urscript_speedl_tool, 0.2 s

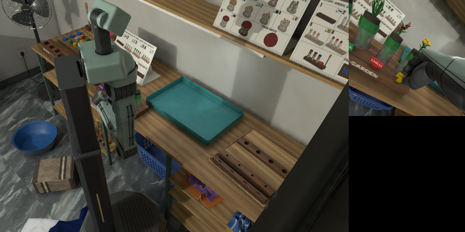R -256 1308 1512, 25 94 23, 68 -34 65, 0, tips 19 45 148, 31 63 150, 8 65 150, -13 52 67. Base. Camera 1400, 2 68 74, 100 -3 0

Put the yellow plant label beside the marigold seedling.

speedl(in_tool([0.000, 0.006, 0.013, 0.00, 0.00, 0.00]), a=5)
rq_move(255)
set_thumb([0.000, 0.000, 0.000])
set_index([0.000, 0.000, 0.000])
set_middle([0.000, 0.000, 0.000])
set_ring([0.000, 0.000, 0.000])
set_base([0.000, 0.000, 0.00])
